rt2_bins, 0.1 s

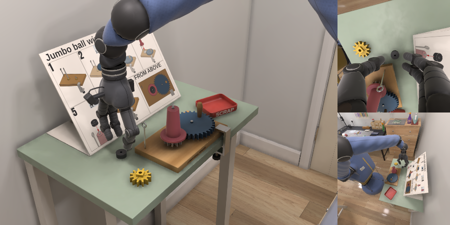R 661 178 68, -1 0 -100, 99 -13 -1, 46, tips 0 -35 177, 15 33 178, -15 34 178. Base. Camera -44 681 651, 62 -60 -51, -70 -71 -1

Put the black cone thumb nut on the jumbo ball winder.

0 128 128 120 128 128 128 194 128 130 128 128 126 128 128 126 128 128 128 128
